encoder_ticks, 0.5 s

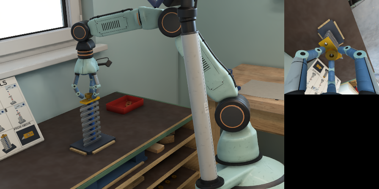R joints -35 19 73 -7 79 -94, 437 293 232, 0 0 -100, -64 77 0, 39, tips 0 -27 147, 24 14 146, -24 13 146. Torso joints 161. Base. Camera -809 1021 707, 74 -59 -32, -63 -77 -4
1645,2269,2881,1974,2942,982,39,0,-27,147,24,14,146,-24,13,146,161,0,0,2048

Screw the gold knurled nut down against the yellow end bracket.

1645,2268,2881,1974,2942,295,29,0,-22,147,19,11,146,-19,11,146,161,0,0,2048
